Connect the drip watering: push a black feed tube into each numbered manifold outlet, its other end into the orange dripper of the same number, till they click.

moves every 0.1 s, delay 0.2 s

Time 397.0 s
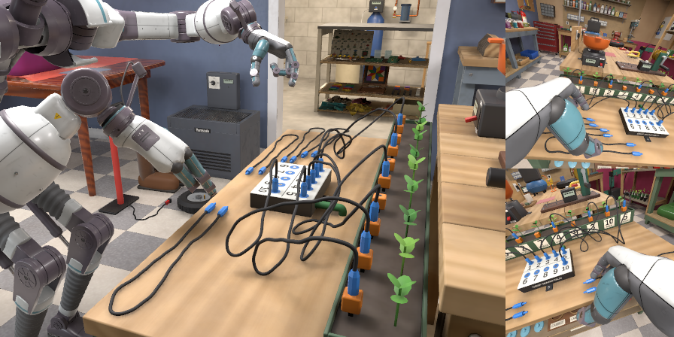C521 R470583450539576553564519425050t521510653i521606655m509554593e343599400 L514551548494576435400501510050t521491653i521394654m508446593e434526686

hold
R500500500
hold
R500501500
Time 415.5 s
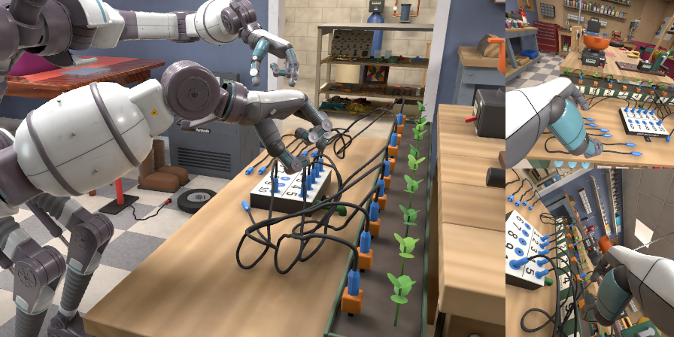C521 R526564428562577485566459563016t524533633i525584636m508554593e373569389 L514551548494576435400501510050t521491653i521394654m508446593e434526686

R479501508515508509500
R480500508515508509500
R480501508515507509500
R480501508514507508500
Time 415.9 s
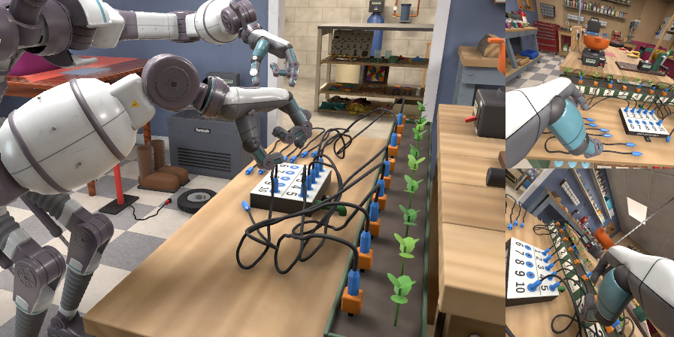C521 R515564432551586497578456545016t524533633i525584636m508554593e369572388 L514551548494576435400501510050t521491653i521394654m508446593e434526686

R479502508514508509500
R479503508515508509500
R480504508515508509500e488503497
R481507507514508509500
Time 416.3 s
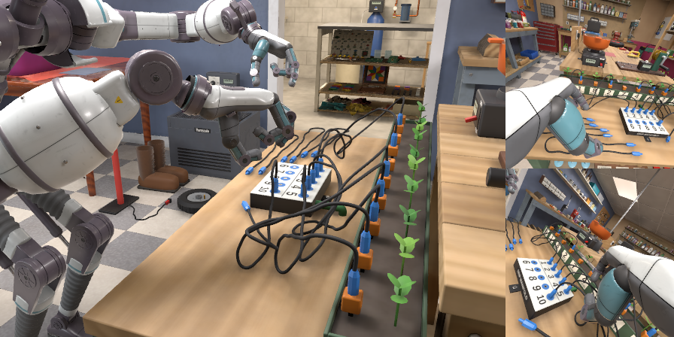C521 R506565436540591511587459525016t524533633i525584636m508554593e365574388 L514551548494576435400501510050t521491653i521394654m508446593e434526686

R481509507514508509500
R482514507515508509500
R484517506515508508500
R486520505514507508500
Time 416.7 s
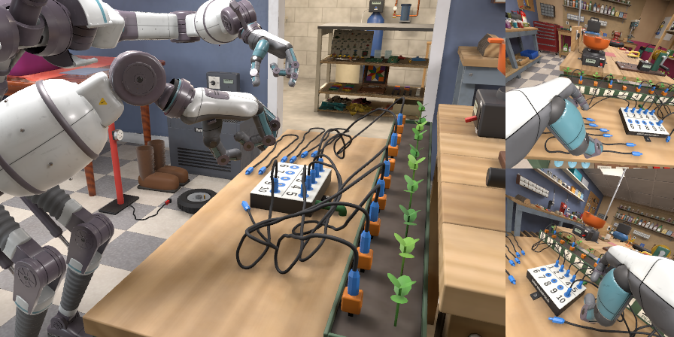C521 R497568440530591527594467506016t524533633i525584636m508554593e359577387 L514551548494576435400501510050t521491653i521394654m508446593e434526686

R487523505514507509500
R490526504515508509500
R493530503515508509500
R498534502514508509500
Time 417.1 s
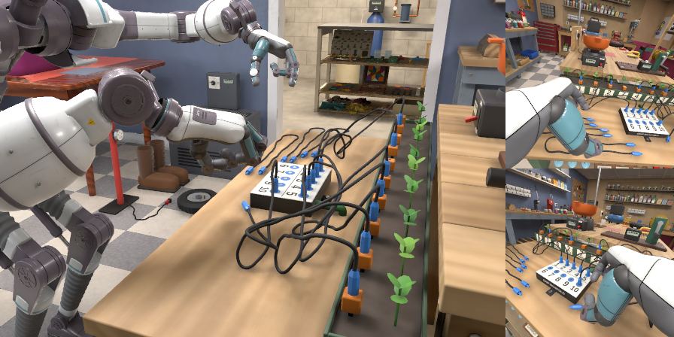C521 R490576443523587543597480489016t524533633i525584636m508554593e352582389 L514551548494576435400501510050t521491653i521394654m508446593e434526686

R505536502513507508500
R515529501509505505500
R521519500504503502500
R515508500501501501500
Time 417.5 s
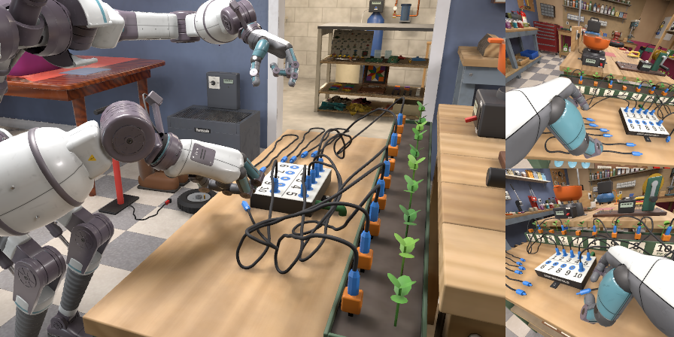C521 R489589445519579559597496475016t524533633i525584636m508554593e349589393 L514551548495576436400501510050t521491653i521394654m508446593e434526686

R506502500
hold
hold
R502505507
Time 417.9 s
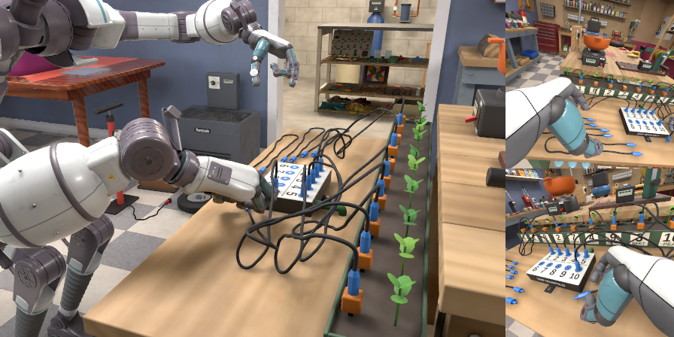C521 R495594445518577562596500473016t524533633i525584636m508554593e353592396 L514551548494576436400501510050t521491653i521394654m508446593e434526686

R504510513500501499500
R503512512
R501511505
R500510501
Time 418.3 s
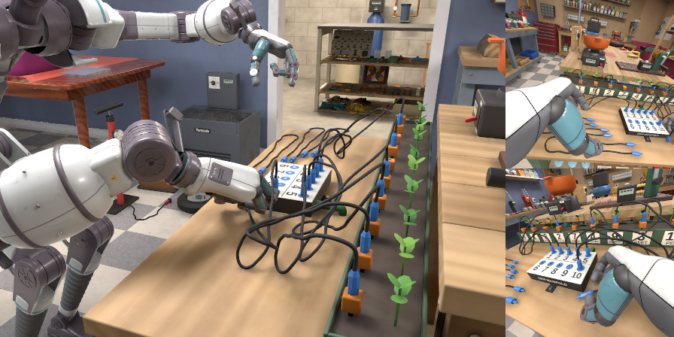C521 R496596448519577561596499472016t524533633i525584636m508554593e354593398 L514551548495576436400501510050t521491653i521394654m508446593e434526686

R500509500
R500505500
hold
hold
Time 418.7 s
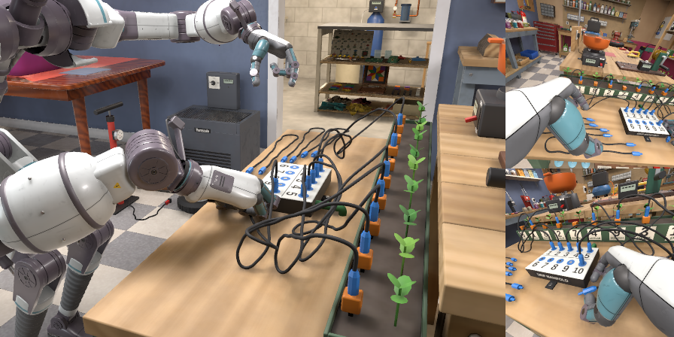C521 R496600449519577561596498472016t524533633i525584636m508554593e353595399 L514551548495576436400501510050t521491653i521394654m508446593e434526686

Ri500498499
Rt499503500i501494499
R501503500
Rt499504500i500495500
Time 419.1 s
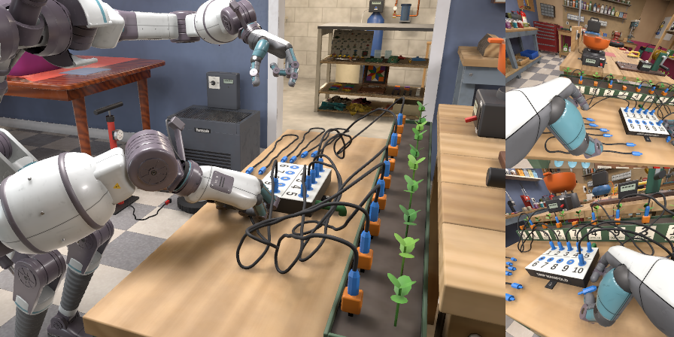C521 R496600449519577561596499472015t525533633i526583635m508554593e353595399 L514551548495576435400501510050t521491653i521394654m508446593e434526686

Ri500496500
Ri501496500
Rt499503500i501495500
Rt499503500i501496500
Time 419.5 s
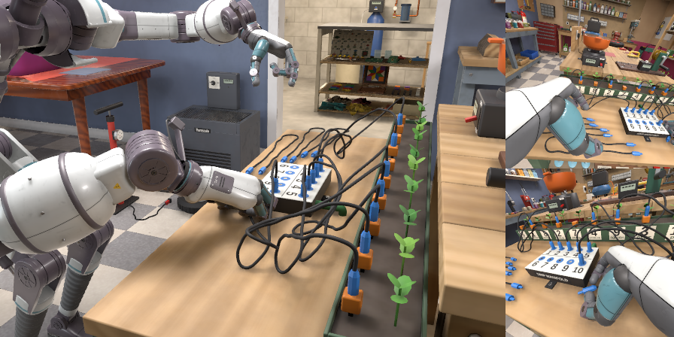C521 R496600449519577561596499472008t525536633i526576635m508554593e353595399 L514551548495576435400501510050t521491653i521394654m508446593e434526686

Rt499503500i500496500
Rt499502499i500498499
Rt499506498i501494497m500500497
Rt500510496i502490495m500499496
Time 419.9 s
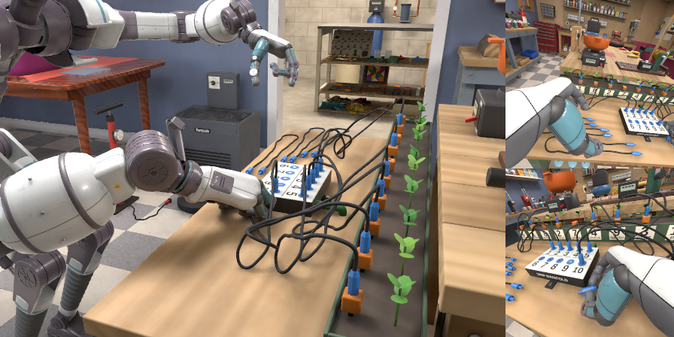C521 R496600449519577561596499472004t526538633i527572635m508554593e353595399 L514551548495576435400501510050t521491653i521394654m508446593e434526686

Rt500511496i502490495m500500496
R500499500i501492497m500500496
R501497500m500500496
R501493500t500511496i501491496m500500496
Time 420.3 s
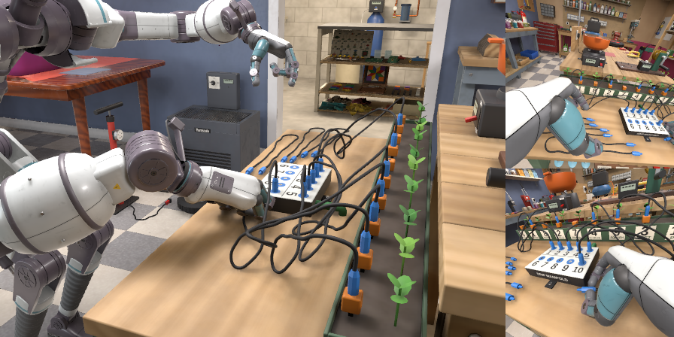C521 R496600449519577561596499472000t525541632i528568634m509554588e353595399 L514551548495576435400501510050t521491653i521394654m508446593e434526686

R501490499m500500496
R501489499m500500496
R501489500
R501489500m500501497
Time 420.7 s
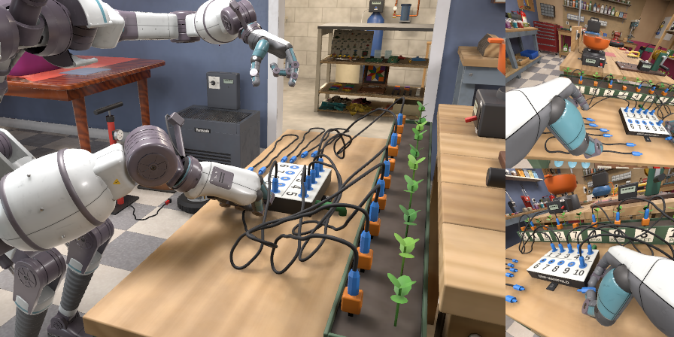C521 R496597449519577561596498472000t524541633i527568635m509554583e353595399 L514551548495576435400501510050t521491653i521394654m508446593e434526686

R501488500
hold
hold
R501499499
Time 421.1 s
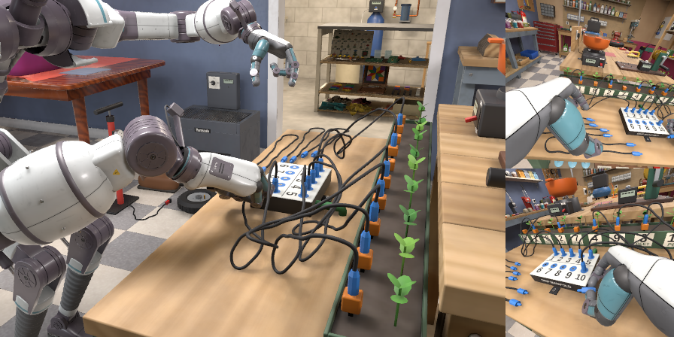C521 R496593450519577561596498472000t524541633i527568635m509555579e355593398 L514551548495576435400501510050t521491653i521394654m508446593e434526686

hold
R500498499499500500500t501513494i502490494m500501499
R499495495496499499500i502489494
R498491491492497498500t502515493i503487493
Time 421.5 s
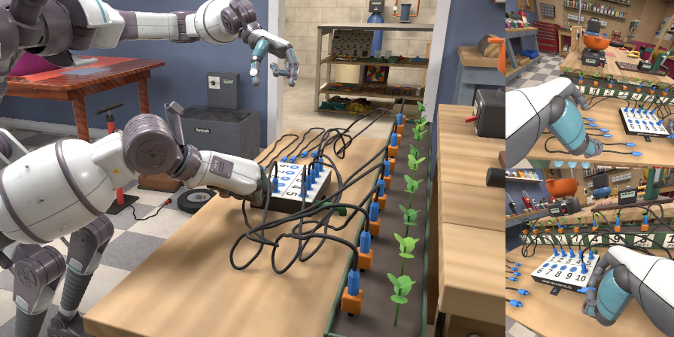C521 R496593449519577561596498472000t524541633i527568635m509555579e355593398 L514551548495576435400501510050t521491653i521394654m508446593e434526686

R498488491487496498500t501514494i502488494
R499487494484495497500t501509496i500491495
R502486497483494496500t501506498i498493496
R504487500483493496500
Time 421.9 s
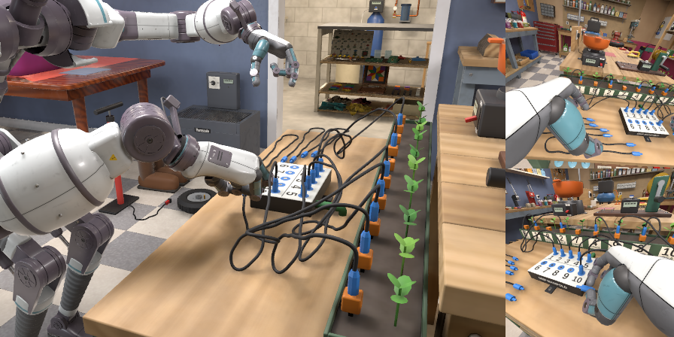C521 R495589446519584550597492477000t523543633i529569636m509556578e356589395 L514551548495576436400501510050t521491653i521394654m508446593e434526686

R505488503484494496500
R506489506484494496500t501508497
R506491509483494496500
R506492510483494496500
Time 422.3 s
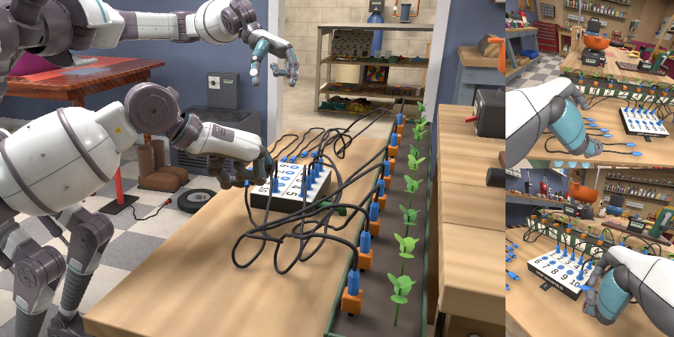C521 R497585445521593530598482489000t524542633i528568636m509556578e360584392 L514551548494576436400501510050t521491653i521394654m508446593e434526686

R506493510483494496500e513489498
R505493510483494496500
R504494510483494496500
R505495511483493496500
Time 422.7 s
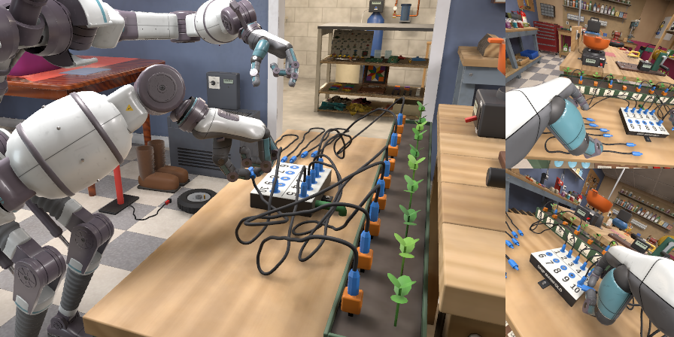C521 R500581448525597508597475504000t524542633i528568636m509556578e367580392 L514551548495576436400501510050t521491653i521394654m508446593e434526686

R505496511483493496500
R504496511484494496500
R504496511484494496500
R504496511483494496500
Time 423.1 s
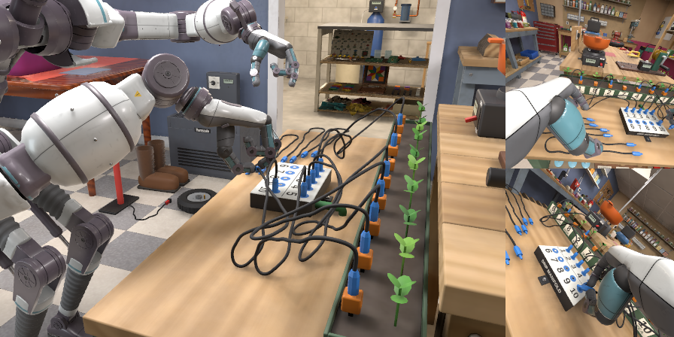C521 R502579452531594486594472520000t524542633i528568636m509556578e372577392 L514551548494576436400501510050t521491653i521394654m508446593e434526686

R504497512483494496500
R505498512483494496500
R505498512483494496500
R505499512483494496500
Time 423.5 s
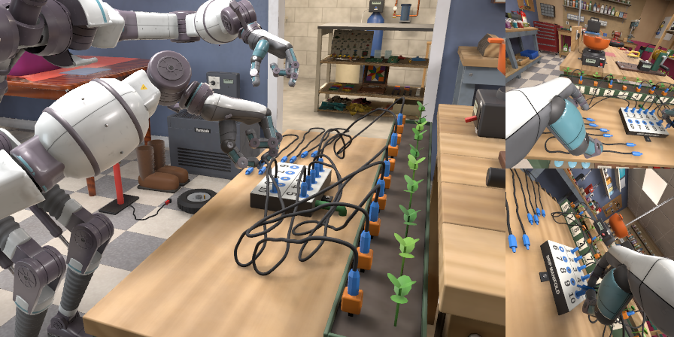C521 R504577456539586467590473535000t524542633i528568636m509556578e377575394 L514551548495576436400501510050t521491653i521394654m508446593e434526686

R506499512483494495500
R507501511484494496500
R508503510484494496500
R510504508484494496500e509495502
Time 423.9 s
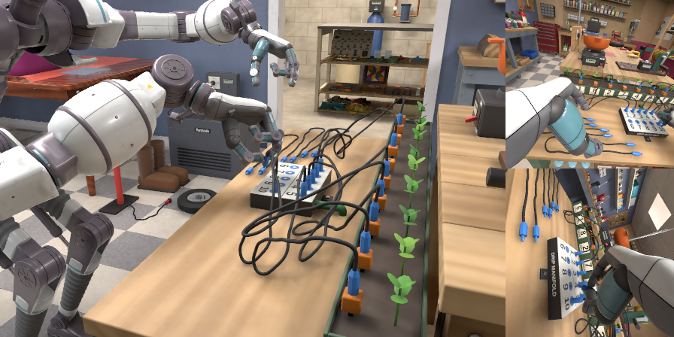C521 R507576460547573450585478549000t524542633i528568636m509556578e382574396 L514551548495576436400501510050t521491653i521394654m508446593e434526686

R515509502490496498500
R518512495496498499500
R513509494
Ri501492496
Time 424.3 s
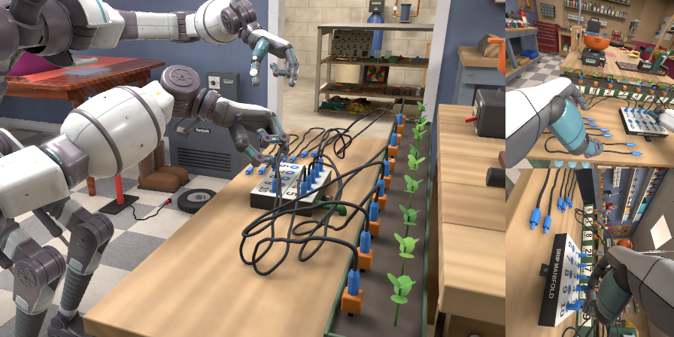C521 R513579462554561441580485558000t524542634i528568636m509556578e386573397 L514551548495576436400501510050t521491653i521394654m508446593e434526686

hold
hold
hold
hold
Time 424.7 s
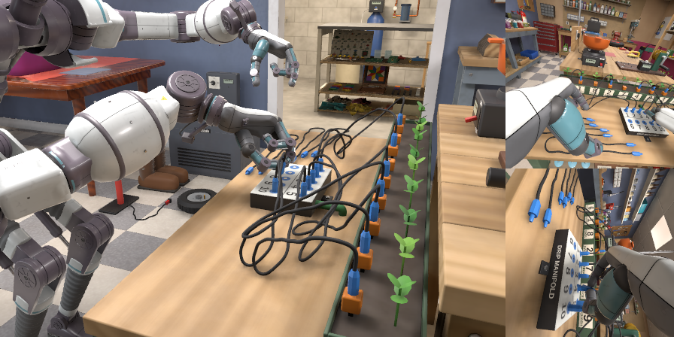C521 R515580460554560441580485558000t524542634i528568636m509556578e386573398 L514551548495576435400501510050t521491653i521394654m508446593e434526686

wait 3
R500501501496499499500
R499503501492498498500
R499503501490497498500
R499503501489497497500
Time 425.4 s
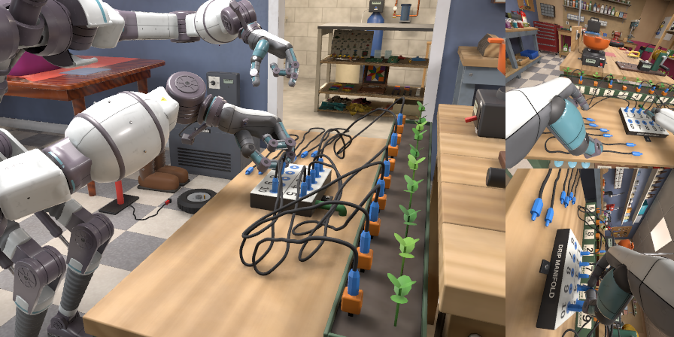C521 R515580461555558440579486559000t524542634i528568636m509556578e386573398 L514551548495576436400501510050t521491653i521394654m508446593e434526686

R500503501490497497500
R499504501490497498500
R499502500490498498500
R499503501490498498500
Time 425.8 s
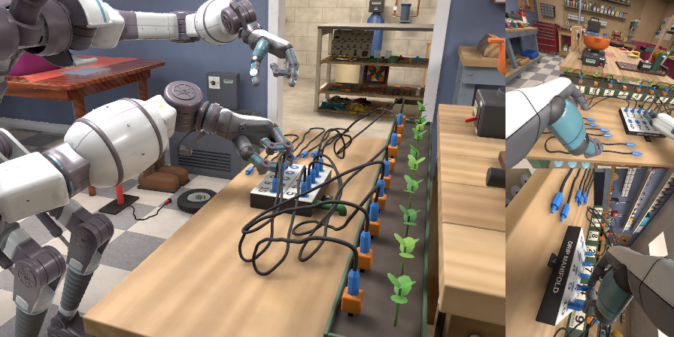C521 R515581461560546435576492565000t524542634i528568636m509556578e386574398 L514551548494576436400501510050t521491653i521394654m508446593e434526686

R500502500494498498500
Re500497498
R500500500
hold
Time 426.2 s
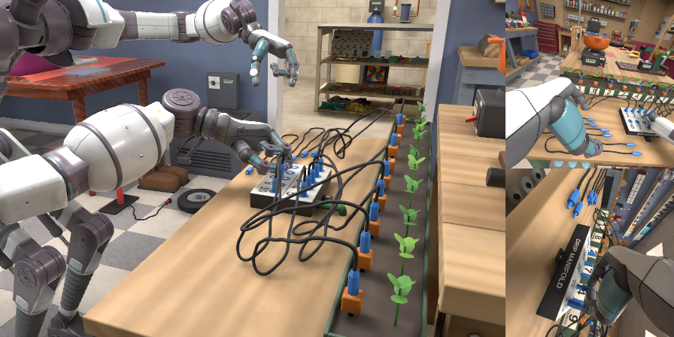C521 R515582461563537432574498567000t524542634i528568636m509556578e385574397 L514551548494576435400501510050t521491653i521394654m508446593e434526686

hold
hold
R500502499
R501504499499500501500
R501505500
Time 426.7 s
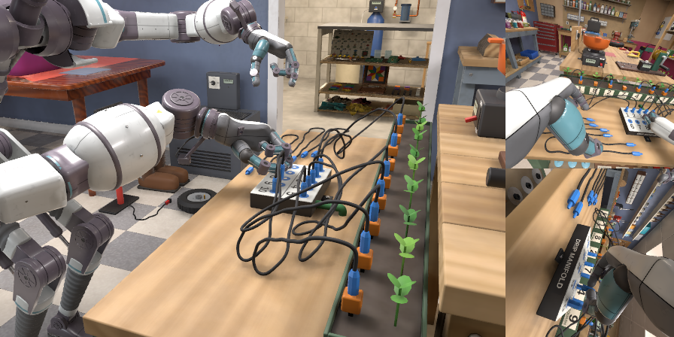C521 R515581461563537432574498567000t524542634i528568636m509556578e385573397 L514551548494576435400501510050t521491653i521394654m508446593e434526686

R500504501500500500500
hold
R500501500
R500502500
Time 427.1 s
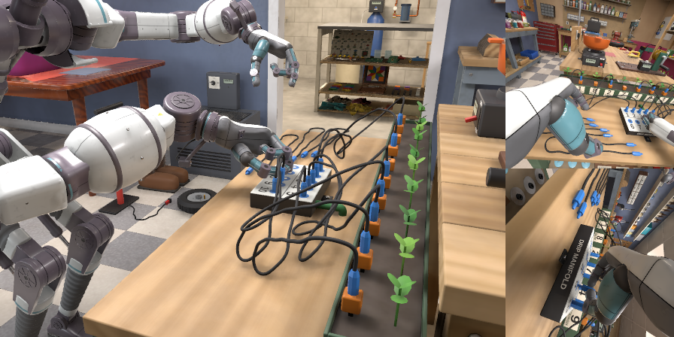C521 R515583461563537432574498567000t524542634i528568636m509556578e385573397 L514551548494576435400501510050t521491653i521394654m508446593e434526686

R499502501
hold
R499501501t501510496i501490495
R499502501t502511495i502489494
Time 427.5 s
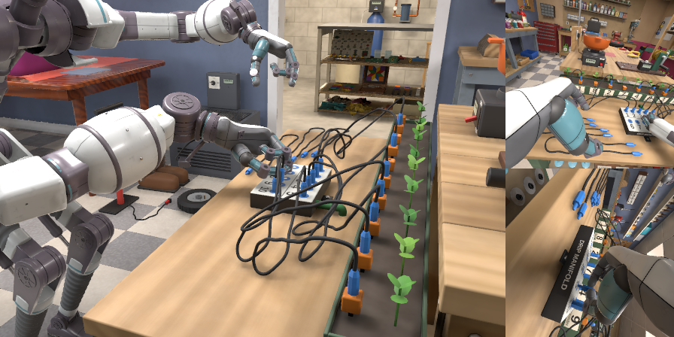C521 R515584461563537432574498567000t524542634i528568636m509556578e385574397 L514551548495576435400501510050t521491653i521394654m508446593e434526686

R498502501t502513494i502488492
Rt502514494i502487492
Rt503515493i503485491
hold
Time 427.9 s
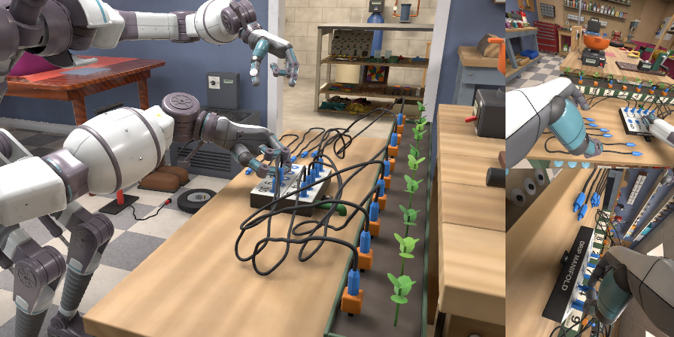C521 R514584461563537432574498567000t523543634i527568637m509556578e385574397 L514551548494576435400501510050t521491653i521394654m508446593e434526686

hold
Rt504520489i505481487
R500502501t504522488i505479486
R500503501i505479485
R500504501501500500500
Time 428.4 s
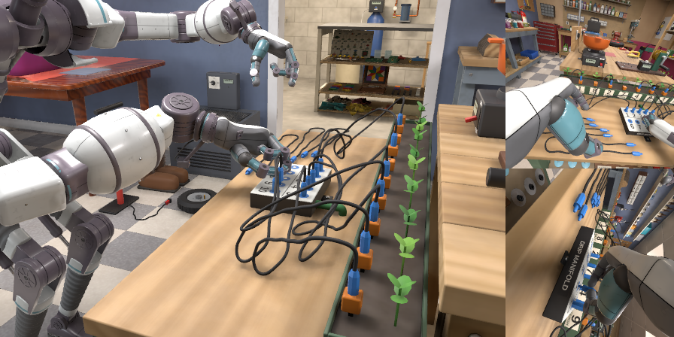C521 R514584461563537432574498567000t523543634i527568637m509556578e385574397 L514551548495576435400501510050t521491653i521394654m508446593e434526686

R500505500503500499500
R500507500504500498500
R500507500503500499500
hold
